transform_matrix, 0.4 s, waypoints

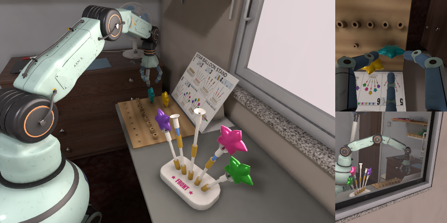R 621 172 148, 0 0 -100, 87 49 0, 58, tips 0 -37 146, 32 18 146, -32 18 147. Base. Camera -148 -546 652, 66 51 -56, 62 -78 3
matrix: -0.495 0.869 -0.004 0.621 0.869 0.495 -0.001 0.172 0.001 -0.004 -1.000 0.148; gripper: 0.058; thumb: 0.000 -0.037 0.146; index: 0.032 0.018 0.146; middle: -0.032 0.018 0.147
base: 0.000 0.000 0.000

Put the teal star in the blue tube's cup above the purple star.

matrix: -0.493 0.870 0.001 0.621 0.870 0.493 -0.001 0.173 -0.001 0.001 -1.000 0.073; index: 0.033 0.019 0.147
